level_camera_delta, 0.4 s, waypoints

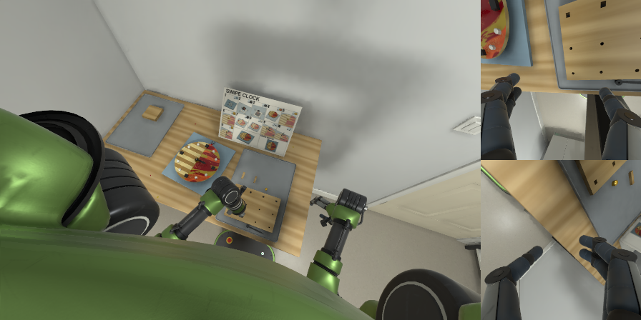R 358 850 183, -25 91 35, -52 -42 74, 56, tips 0 -37 145, 12 36 147, -12 36 147. L -53 820 192, -26 95 18, 79 32 -53, 122, tips 0 70 146, 12 -70 147, -12 -70 147. Base. Camera 1803, 0 89 46, 100 0 0

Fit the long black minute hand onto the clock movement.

R500500500500500500501t500500500i500500500 L529552468490500486504t500506500i500496500m500495500
